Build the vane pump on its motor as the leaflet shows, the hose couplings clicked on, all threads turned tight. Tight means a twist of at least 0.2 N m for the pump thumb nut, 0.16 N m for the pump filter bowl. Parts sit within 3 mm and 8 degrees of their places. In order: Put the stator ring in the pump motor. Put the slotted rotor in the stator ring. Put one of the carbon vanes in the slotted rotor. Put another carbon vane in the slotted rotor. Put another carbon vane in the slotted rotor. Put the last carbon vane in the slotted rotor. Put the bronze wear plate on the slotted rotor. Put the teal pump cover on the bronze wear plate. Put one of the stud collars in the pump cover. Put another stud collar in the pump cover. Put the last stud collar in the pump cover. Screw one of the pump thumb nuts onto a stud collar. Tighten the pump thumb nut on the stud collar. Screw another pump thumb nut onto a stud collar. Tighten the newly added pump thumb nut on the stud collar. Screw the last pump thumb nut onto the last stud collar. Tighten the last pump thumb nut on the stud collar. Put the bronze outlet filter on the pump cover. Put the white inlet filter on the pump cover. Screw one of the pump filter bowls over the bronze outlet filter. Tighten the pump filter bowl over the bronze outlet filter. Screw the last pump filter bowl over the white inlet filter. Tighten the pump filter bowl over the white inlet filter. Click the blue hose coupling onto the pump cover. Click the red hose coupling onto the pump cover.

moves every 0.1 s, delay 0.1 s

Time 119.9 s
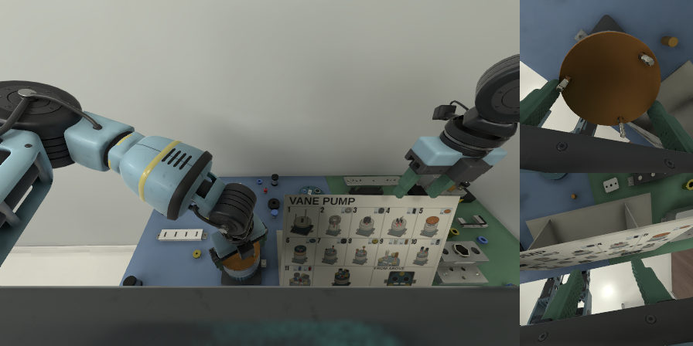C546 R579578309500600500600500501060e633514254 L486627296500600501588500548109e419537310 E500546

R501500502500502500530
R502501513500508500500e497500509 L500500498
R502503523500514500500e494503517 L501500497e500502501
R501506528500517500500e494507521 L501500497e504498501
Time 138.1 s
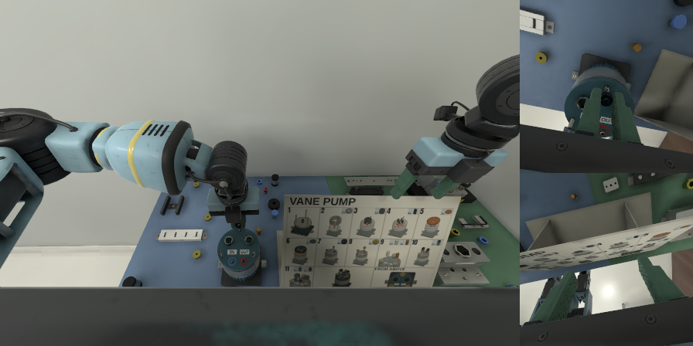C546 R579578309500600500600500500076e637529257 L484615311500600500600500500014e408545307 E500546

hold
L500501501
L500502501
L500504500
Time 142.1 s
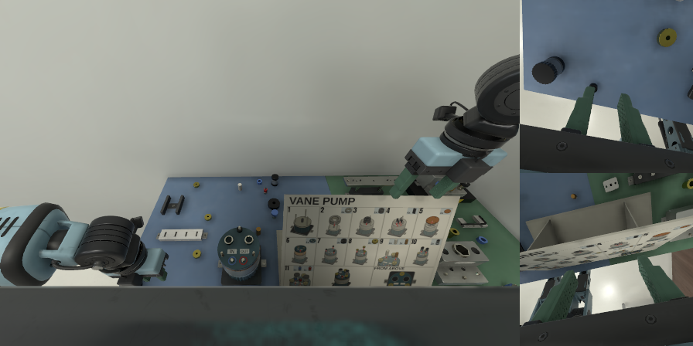C546 R579578309499600500600501500076e637529257 L428640283500600500600500500030e359556261 E500546

L493526490
L498513497
L500502500
hold
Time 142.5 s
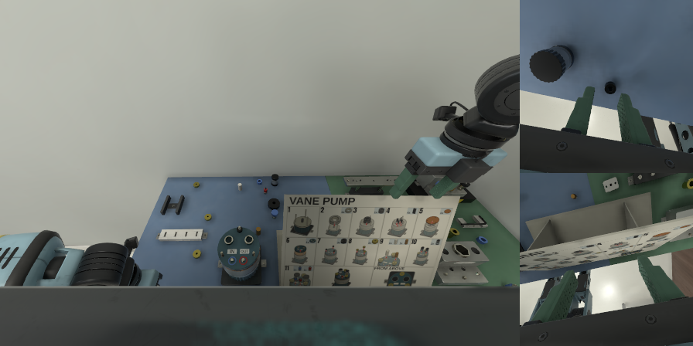C546 R579578309500600500600500500076e637529257 L425649279500600500600500500030e358558260 E500546

hold
L502505502e505501509
L504511503500500501500
L504513502
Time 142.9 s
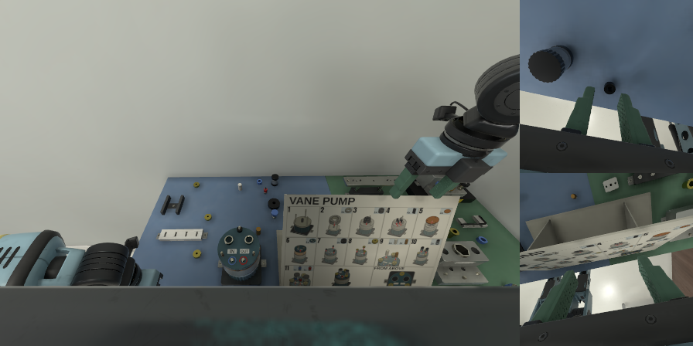C546 R579578309500600500600500500076e637529258 L426650279500600500600500500030e360559264 E500546

L501512500
L499509500
L499506500
hold
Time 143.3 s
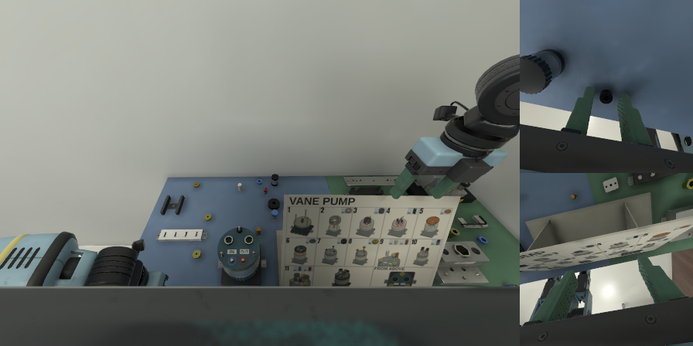C546 R579578309500600500600500500076e637529257 L426655280500600500600500500030e361561265 E500546

L501501500
L501500500500500500470
L500500500
hold
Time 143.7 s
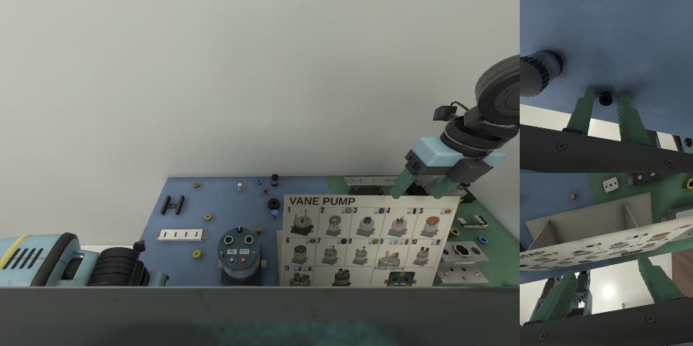C546 R579578309500600500600500500076e637529257 L427655280500600500600500500016e361561265 E500546

hold
hold
hold
L501484501500501500500
L504467503500502500500
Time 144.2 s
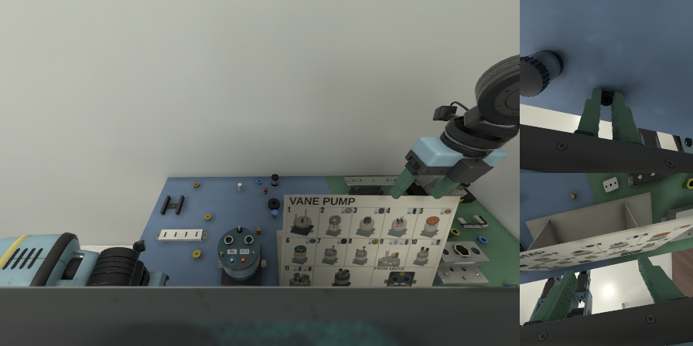C546 R579578309500600500600500500076e637529257 L427652280500600500600500499014e361560264 E500546

L512458510500504500500
L521457516500506500500
L529460520499508500500e516484532
L534464521499508500500e522483540
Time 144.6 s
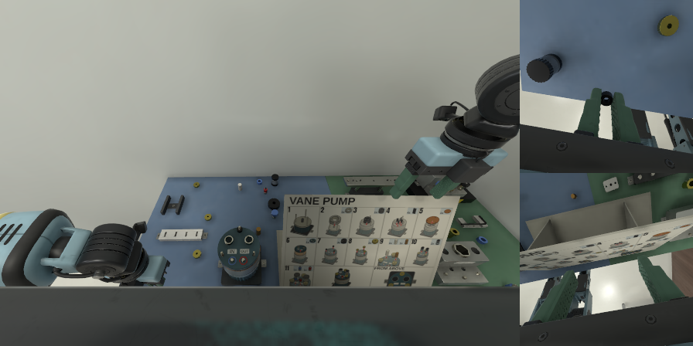C546 R579578309500600500600500500076e637529258 L435634286500600500600500491014e363553271 E500546

L538466520500507500500e527484541
L540469518500507499500e531486540
L543470516500508499500e535484539
L544473513500508500500
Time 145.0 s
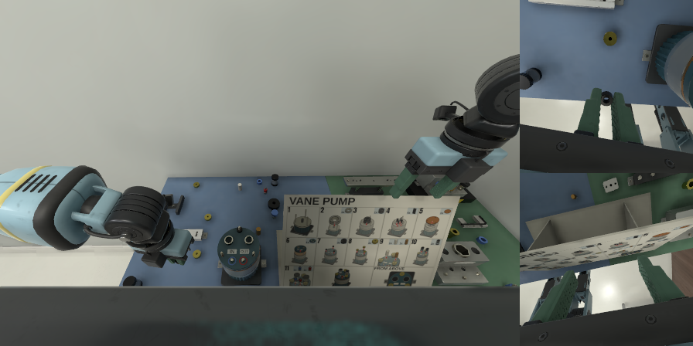C546 R579578309500600500600500500076e637529257 L452620293500600500598500479014e377546289 E500546

L546473512500507500500
L548476509500507499500
L550479505500507499500
L550483501500507500500e550489524
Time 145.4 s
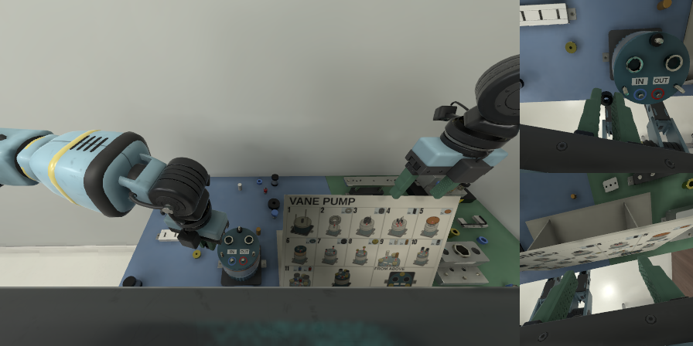C546 R579578309500600500600500500076e637529257 L473609297500600500595500469014e397541303 E500546

L551491497500508500500e552493521
L549501495500508499500e550500517
L535517495500506499500
L518526496500504499500
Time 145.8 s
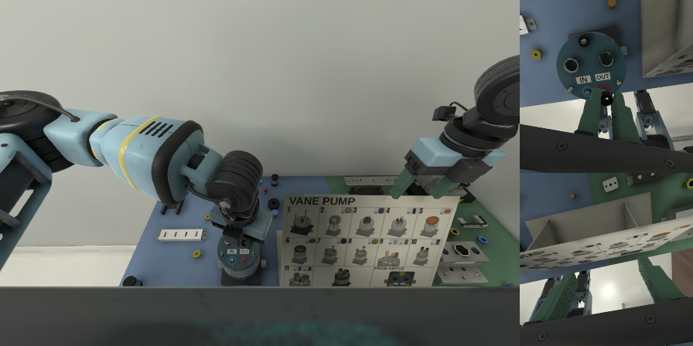C546 R579578309500600500600500500076e636529257 L492610295499600500591501459014e418541310 E500546

L505519498
L500507500
hold
L500500500
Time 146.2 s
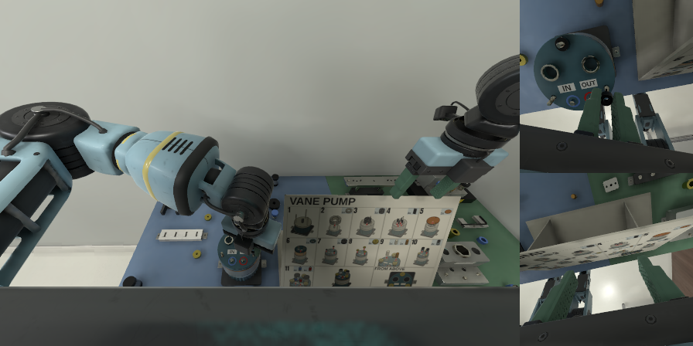C546 R579578309500600500600500500076e637529257 L494615294500600500590500457014e420544310 E500546

hold
L500501500
L500502500
L500503500
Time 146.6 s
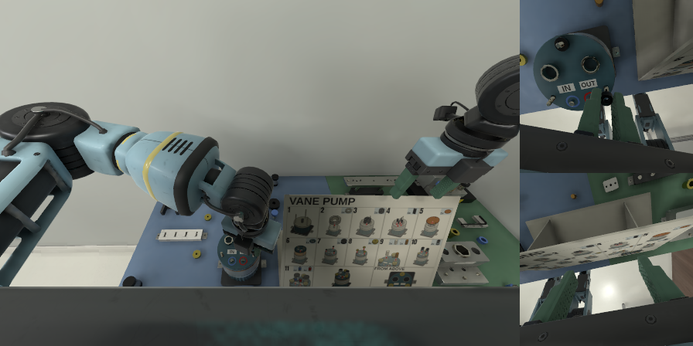C546 R579578309500600500600500500076e637529257 L494615294500600500590500457014e420544310 E500546

L500505500
L500506500500500501500
L500506500
L500505500
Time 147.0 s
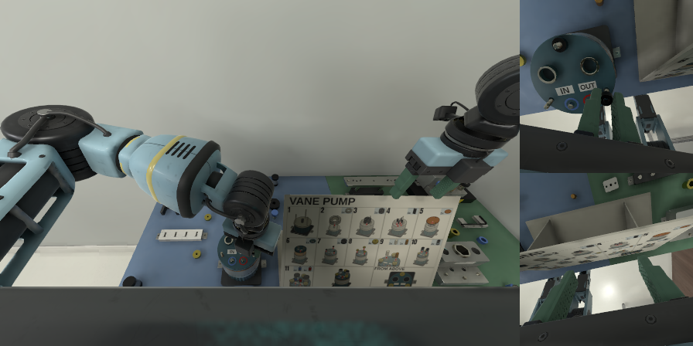C546 R579578309500600500600500500076e637529257 L494618294499600500590501457014e420546311 E500546

L500505499
L500506500
L500506500
L500506500
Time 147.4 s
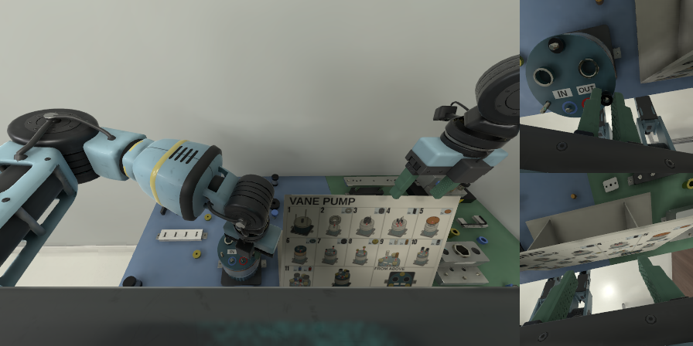C546 R579578309500600500600500500076e637529257 L494620294499600500590500457014e421547311 E500546

L500506500
L500505500
hold
hold
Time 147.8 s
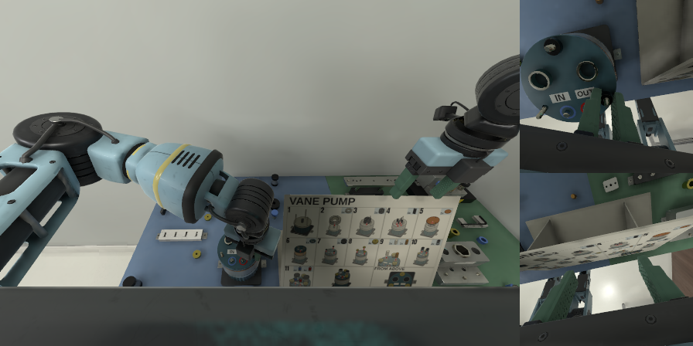C546 R579578309500600500600500500076e637529257 L494622294499600500590501457014e421548311 E500546

L500500500500500500510
L500500500500500500509
hold
hold
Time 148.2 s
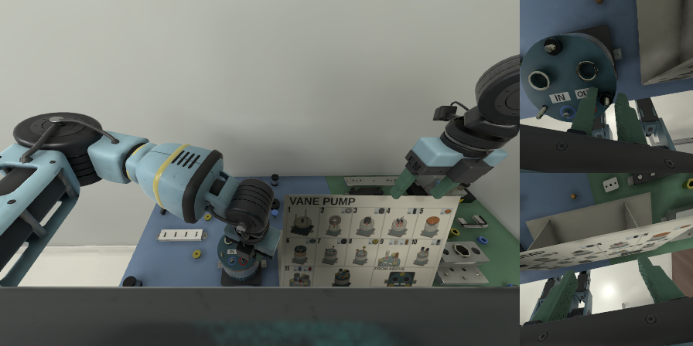C546 R579578309500600500600500500076e637529257 L494622294499600500590501457023e421548311 E500546

R501500500500500500460 L500499500
R507500508501500500460 L500487500
R516500518502500500460 L499470500500499500500
R524504526502500500468 L489460502500497500500
R529509530502500500500 L477459504500494500537
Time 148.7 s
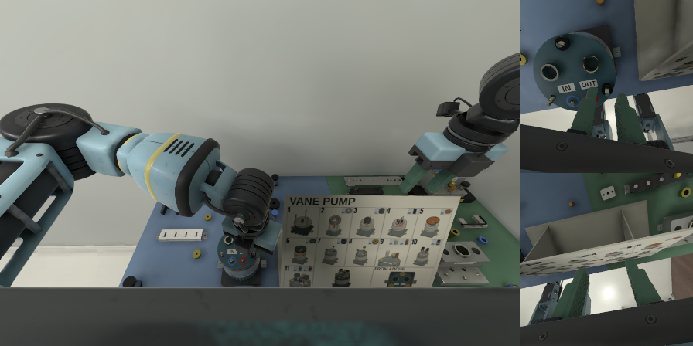C546 R584578314499600502600501500040e637530257 L494613294500600500591500458023e420545311 E500546

R530514532503500499500e500503502 L465463505500493500500
R529517532504500499500 L458469506500493500500e453480481
R528520530503500500500 L454474507500492500500e450484476
R528523529503500500500 L452477508500492500500e450489472
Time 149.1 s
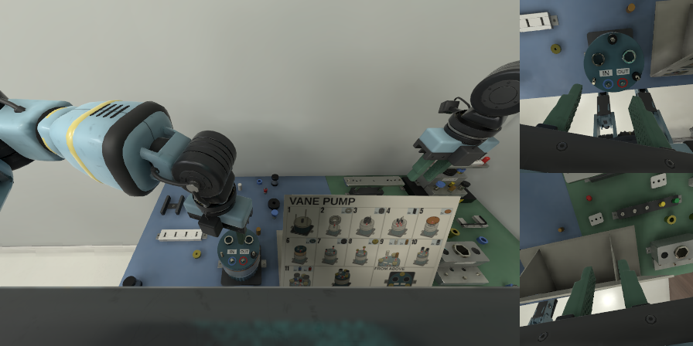C546 R597585328500600506600500500030e637532258 L478598297500600501595500468060e404535305 E500546

R527528528503500499500 L451481508499493500500e451494469
R525529527504500499500 L451482508499493500500e454496465
R521527523504500500500 L450483508500492501500
R516523518503500500500 L449484508500493501500
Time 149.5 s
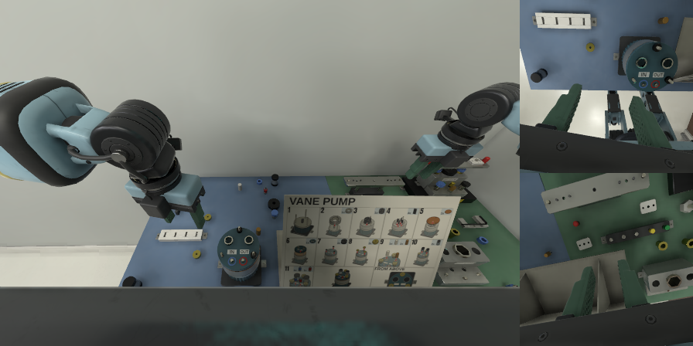C546 R610598341500599510600500500030e635535263 L453588302500600500598500481060e377532287 E500546

R510515510 L449485508500493500500
R504505504 L449485508500492500500
L448486508500492501500e474504460
L449487508500493501500e478505462
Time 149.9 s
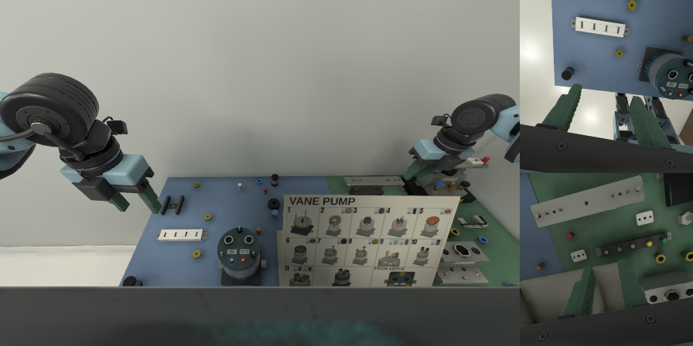C546 R612602344500599512600500500030e635536264 L431582305500600500600500493060e363534269 E500546

L454488507500494501500e484505468
L461491506500494501500
L476494505
L491498502500499500500
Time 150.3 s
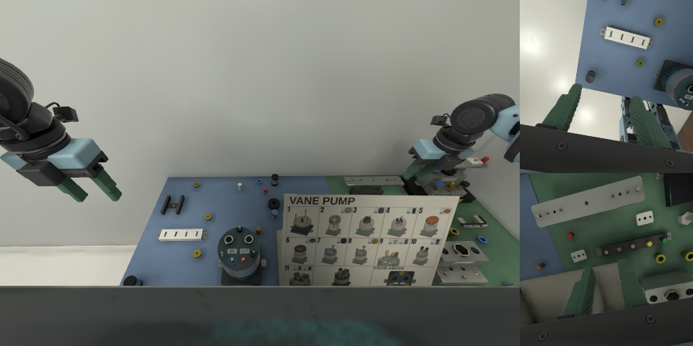C546 R612602344500599512600500500030e635536265 L415578308500600500600500500060e358536259 E500546

hold
R500500500
hold
hold
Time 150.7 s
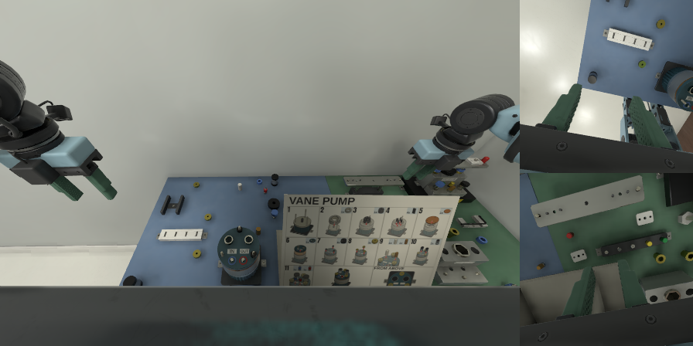C546 R612602344500599512600500500030e635536265 L414578309500600500600500500060e357537258 E500546

B501499500
B506494501
B514486502
B522478502
B527472502
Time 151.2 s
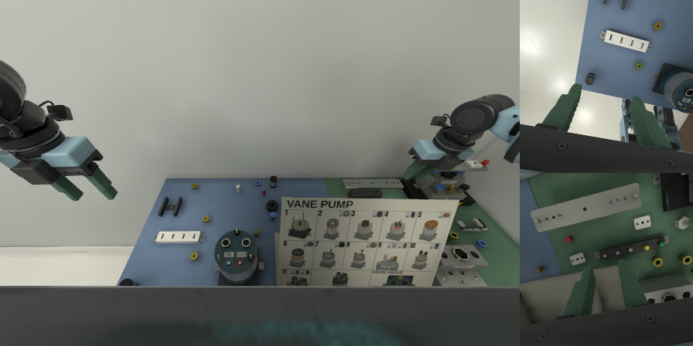C546 R613601344500599512600500500030e636536265 L414578309500600500600500500060e358537258 E500546

B530469503
B529470504
B526474503
B521479502
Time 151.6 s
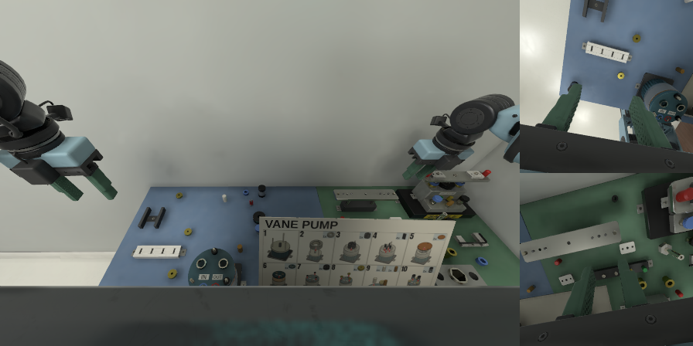C546 R612602344500599512600500500030e634536264 L414578308500600500600500500060e356537257 E500546

B514486502
B506494501
hold
hold
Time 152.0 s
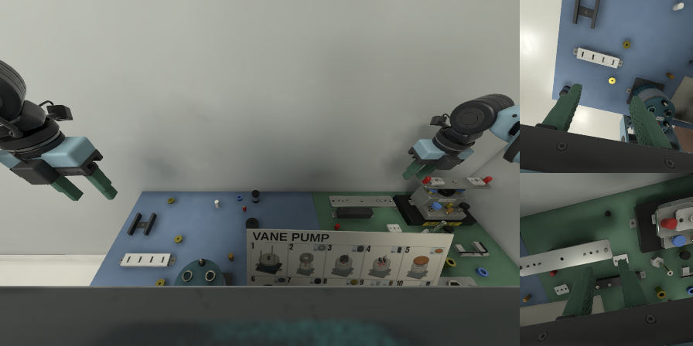C546 R612602344500599512600500500030e634536264 L414578308500600500600500500060e357537257 E500546

hold
hold
hold
hold
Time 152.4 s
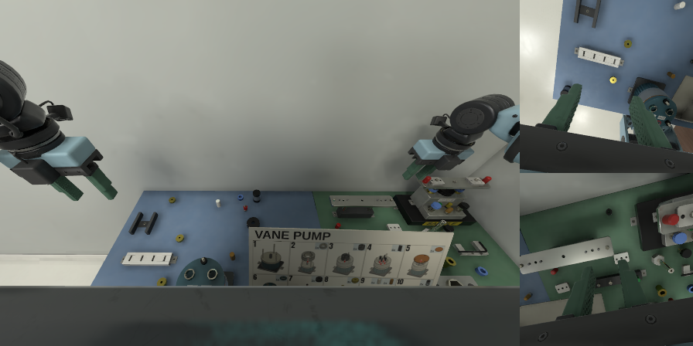C546 R612602344500599512600500500030e635536264 L414578308500600500600500500060e357537257 E500546

hold
R501508508
R503519517
R504528524500501500500
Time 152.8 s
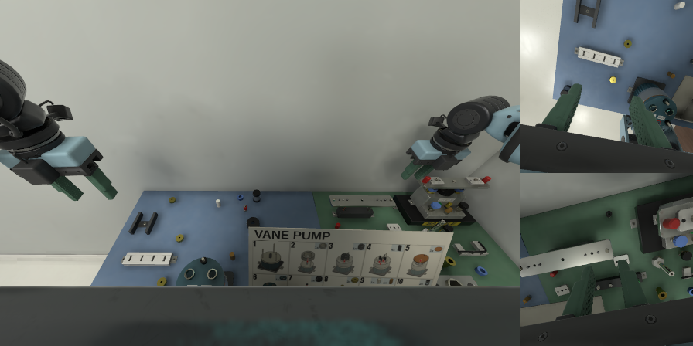C546 R613606348500599512600500500030e633537268 L414578309500600500600500500060e357537258 E500546

R504531527
R503535525
R503536521500501500500
R502534512e488513516
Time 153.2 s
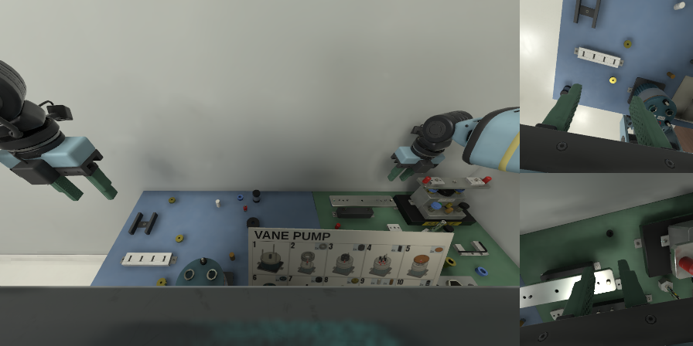C546 R614621358500599511600500499030e626544279 L414578309500600500600500500060e357537258 E500546

R501528505e493509509
R501516501e497506503
R500504500
hold
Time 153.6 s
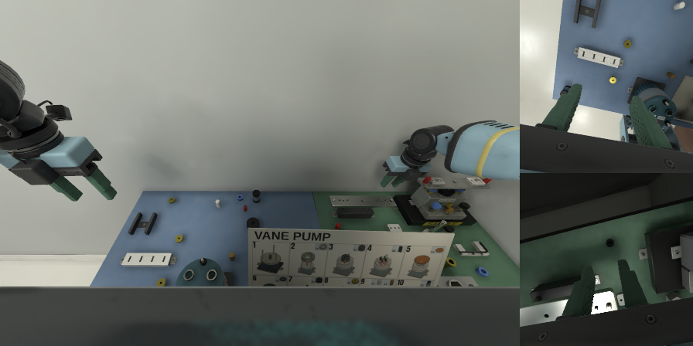C546 R615628360500599512600500498030e624546282 L414577308500600500600500500060e357537257 E500546

hold
hold
R500500500
R501506502
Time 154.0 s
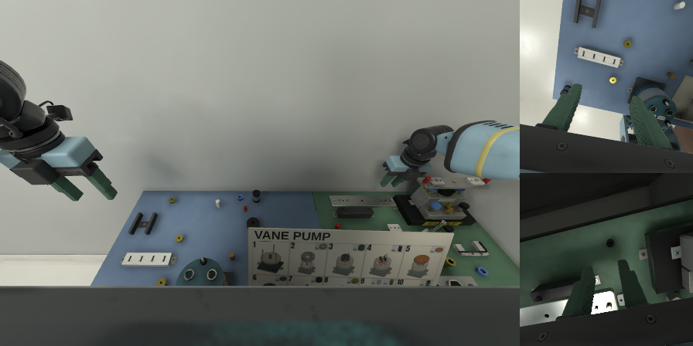C546 R615629360500599511600500498030e624546282 L414578308500600500600500500060e357537257 E500546

R503516507
R504525508
R502529505
R501529502501500500500
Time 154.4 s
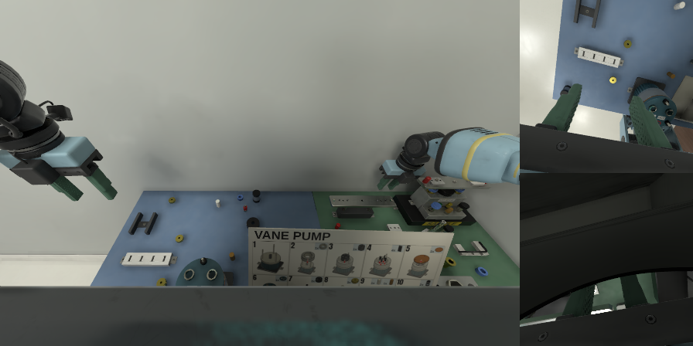C546 R616638362500599511600500498030e620552285 L414578308500600500600500500060e357537257 E500546

R500529501
R501528500
R500526500
R500520500
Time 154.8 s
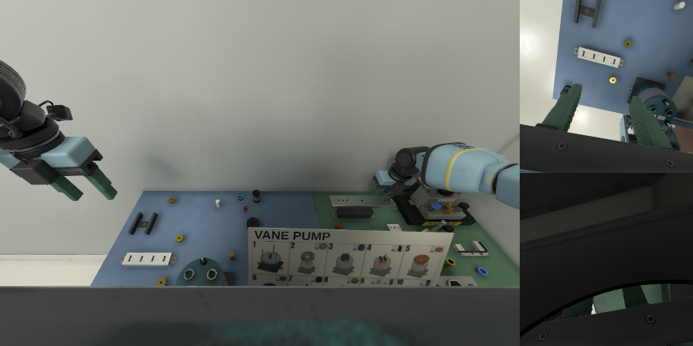C546 R616650362500599512600500498030e617560287 L414578308500600500600500500060e357537258 E500546

R500513500e494505504
R500506499
R500501500
hold
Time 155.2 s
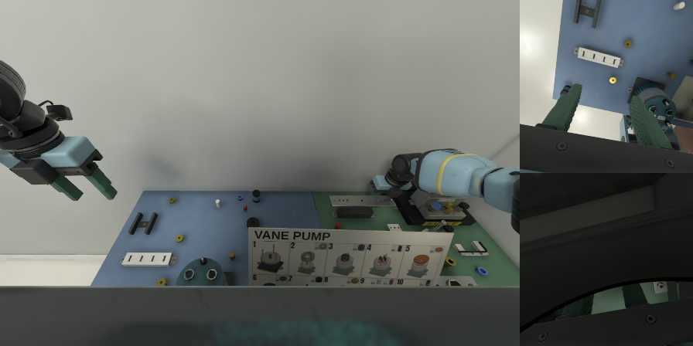C546 R616654363500599512600500498030e615561289 L414578309500600500600500500060e357537258 E500546

R500500500500500500470
hold
hold
hold
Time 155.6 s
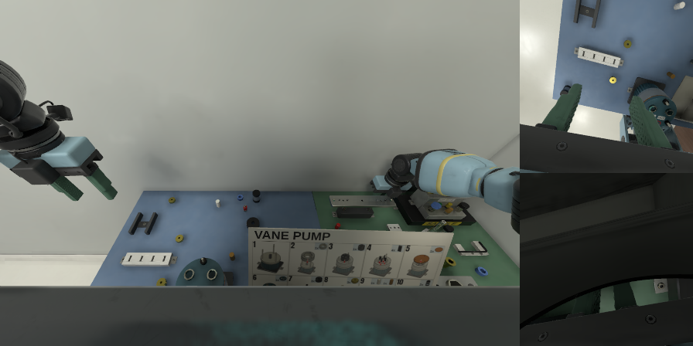C546 R616654362500599512600500499014e615561289 L414578309500600500600500500060e357537258 E500546

R500498500
R500487500
R500474500
R500466500
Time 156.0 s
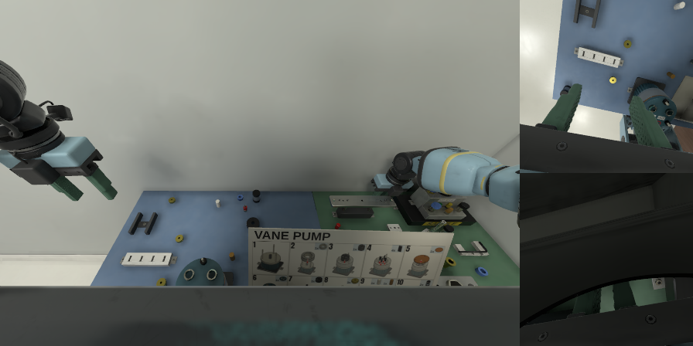C546 R616648362500599512600500498014e618558287 L414578308500600500600500500060e357537257 E500546

R500464500
R499463499
R498464497e509478492
R496467493
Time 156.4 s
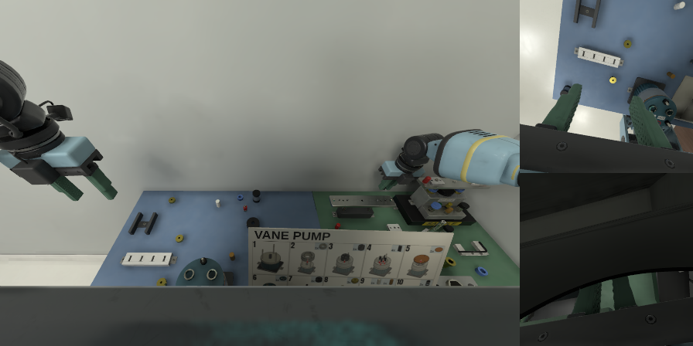C546 R616632362500599512600500498014e622549284 L414578309500600500600500500060e357537258 E500546

R494472490
R496485492
hold
R500500500
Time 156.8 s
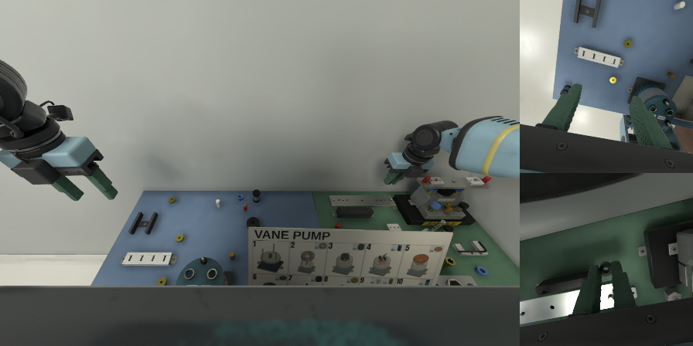C546 R614625359500599512600500498014e625545280 L414578309500600500600500500060e357537258 E500546

hold
R498498500
R490489495500499500500
R481479490500497500500
